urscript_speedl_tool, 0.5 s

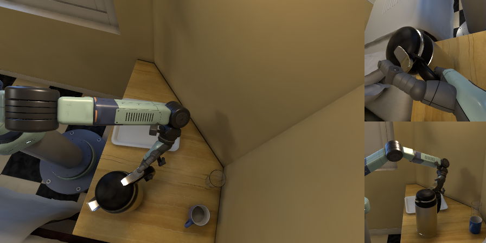R -7 730 87, 23 32 -92, -80 60 1, 38, tips 115 29 61, 23 81 105, 5 84 111, -15 121 113, -24 37 56. Camera 983, 10 92 39, 99 -11 0

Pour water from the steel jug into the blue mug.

speedl(in_tool([-0.001, 0.000, 0.001, -0.01, 0.00, 0.00]), a=5)
rq_move(204)
set_thumb([-0.019, 0.042, 0.018])
set_index([0.000, 0.000, 0.000])
set_middle([0.000, 0.000, 0.000])
set_ring([-0.002, 0.016, -0.005])
set_little([0.000, 0.000, -0.002])
